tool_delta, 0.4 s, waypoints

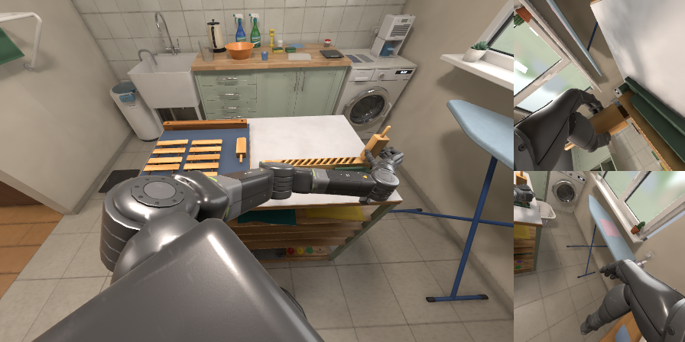R 528 220 -191, 0 100 0, 74 0 67, 96, tips 15 -12 123, 21 106 124, 4 106 125, -13 107 122, -28 104 102. L 445 457 490, -3 12 99, -99 -10 -2, 39, tips 15 -19 124, 23 -73 126, 7 -72 125, -10 -43 56, -22 -42 51. Base. Head 48 48. Camera 1413, -1 75 66, 100 2 0

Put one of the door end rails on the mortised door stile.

R500499500500500500500t500500500 L504501500500501497485t501476494i498512497m499511496r500501500l501501501 B500500500 E500500
